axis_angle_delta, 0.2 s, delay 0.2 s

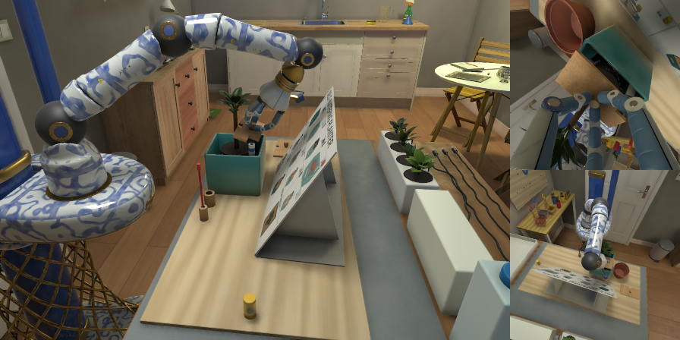R 498 209 208, -56 19 -81, 7 -96 -27, 13, tips 0 -14 146, 12 7 146, -14 8 146. Base. Camera 623 -742 583, -11 87 -48, 99 12 -2

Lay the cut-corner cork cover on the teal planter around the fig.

position: -0.5 0.1 -2.0; rotation: -0.17 -0.59 0.79 3.3; gripper: 0.0; thumb: -0.1 0.5 -0.2; index: -0.6 -0.3 -0.3; middle: 0.8 -0.4 -0.4
